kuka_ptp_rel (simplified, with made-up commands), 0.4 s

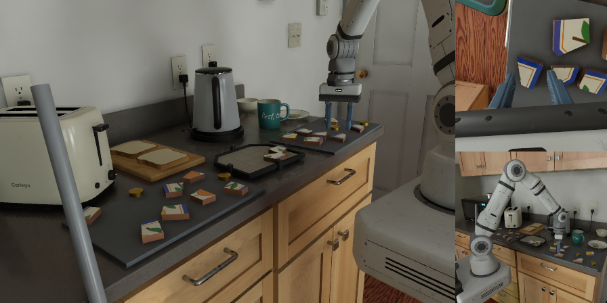R joints 26 25 115 0 40 38, 482 -210 56, 0 0 -100, 90 44 0, 46. Torso joints 538. Base. Camera -167 722 351, 75 -59 -32, -63 -78 -4

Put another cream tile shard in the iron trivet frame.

PTP_REL {A1 0.01, A2 1.45, A3 0.43, A4 -0.01, A5 -1.89, A6 0.01}
